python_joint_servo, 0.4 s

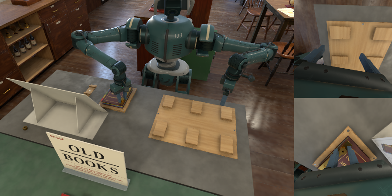R joints 98 54 -108 123 -92 78 -166, 374 -202 45, 0 0 -100, 81 -59 0, 29. L joints 82 84 -71 127 96 -100 -62, 330 349 139, -1 0 -100, 97 -26 -1, 110. Torso joints 346. Base. Camera 1170 125 820, -72 -16 -67, -23 97 1
right.servo_j([1.712, 0.935, -1.890, 2.139, -1.607, 1.354, -2.890])
right.gripper.move(0.029)
left.servo_j([1.430, 1.465, -1.237, 2.208, 1.681, -1.745, -1.084])
left.gripper.move(0.110)
torso.move(0.346)
base.move(0.000, 0.000, 0.000)

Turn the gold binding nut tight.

right.servo_j([1.705, 0.937, -1.886, 2.138, -1.611, 1.354, -2.593])
right.gripper.move(0.015)
left.servo_j([1.428, 1.466, -1.239, 2.209, 1.678, -1.741, -1.084])
torso.move(0.347)
